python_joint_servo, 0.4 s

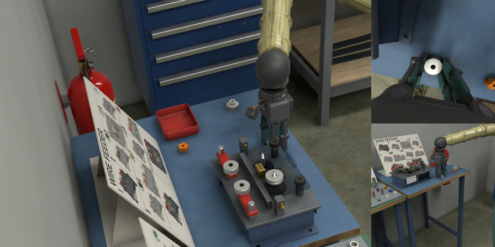R joints 133 57 50 114 -71 -79 64, 656 -313 19, 0 0 -100, -28 -96 0, 36. Torso joints 444. Camera 1400 611 1009, -37 -70 -61, -84 54 -11
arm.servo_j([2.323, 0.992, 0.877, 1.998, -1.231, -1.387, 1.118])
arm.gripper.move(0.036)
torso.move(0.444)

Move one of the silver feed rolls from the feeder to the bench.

arm.servo_j([2.322, 0.992, 0.877, 1.999, -1.231, -1.386, 1.119])
arm.gripper.move(0.050)
